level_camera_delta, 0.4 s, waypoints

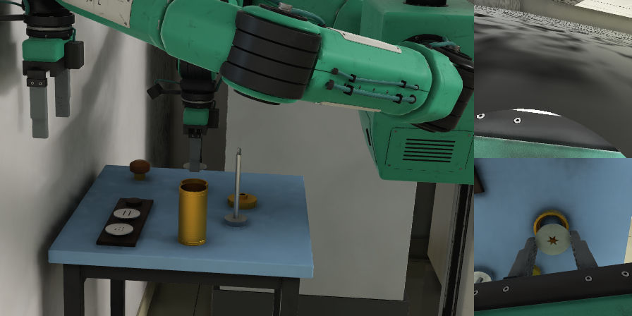R -64 496 1564, 0 100 0, 2 0 100, 47. L -255 296 1110, 0 100 0, 4 0 100, 110. Camera 557, 1 30 96, 100 -4 0

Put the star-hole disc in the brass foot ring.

R499526497500500500490 L500500500
